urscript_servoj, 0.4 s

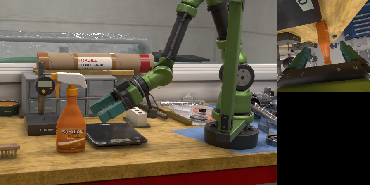R joints -39 17 5 143 11 -46 11, 315 300 107, 61 60 -52, -70 71 0, 94. Camera -293 1375 413, 41 -89 -19, -91 -42 5
servoj([-0.6735, 0.3029, 0.0793, 2.4989, 0.1898, -0.7980, 0.1923])
rq_move(0)

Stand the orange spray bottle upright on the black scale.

servoj([-0.6837, 0.4782, 0.0772, 2.3349, 0.2076, -0.8107, 0.1766])
rq_move(49)
